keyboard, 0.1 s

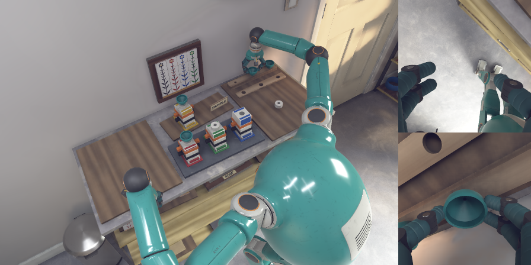R 207 1045 1291, -1 99 15, -100 0 -4, 45, tips 0 -31 145, 12 31 147, -12 30 147. L -231 936 422, 0 100 0, 40 0 92, 70, tips 0 45 145, 12 -43 147, -12 -43 147. Base. Camera 1117, -6 77 64, 100 8 0

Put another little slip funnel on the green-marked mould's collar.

R> a1 r8 s1 x15
